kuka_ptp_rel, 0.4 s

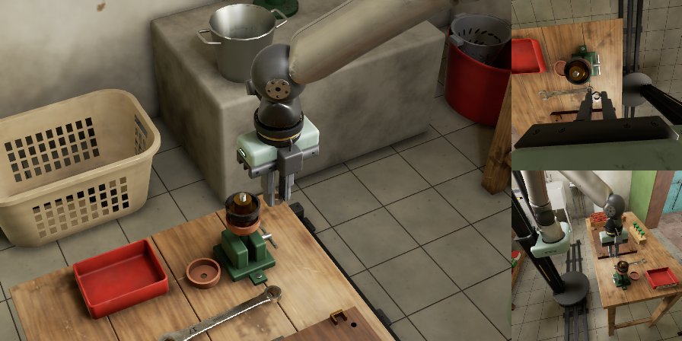R joints 66 25 26 106 -14 51 -123, 385 -345 172, 0 -1 -100, -100 0 0, 16. Torso joints 512. Camera 794 378 973, -34 -66 -67, -89 46 0

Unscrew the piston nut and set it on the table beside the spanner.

PTP_REL {A1 -2.39, A2 4.32, A3 -3.17, A4 8.64, A5 -4.16, A6 -12.75, A7 4.27}
GRIP(0.0)
